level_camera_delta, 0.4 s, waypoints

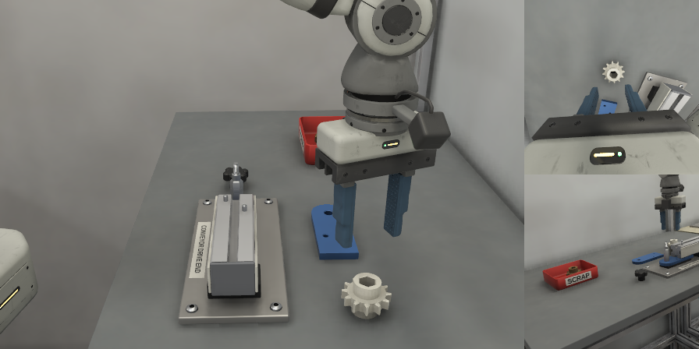R 112 299 489, 1 100 1, -94 1 -35, 49. Camera 397, 0 43 90, 100 1 0

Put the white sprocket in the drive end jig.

R499528483499499500500
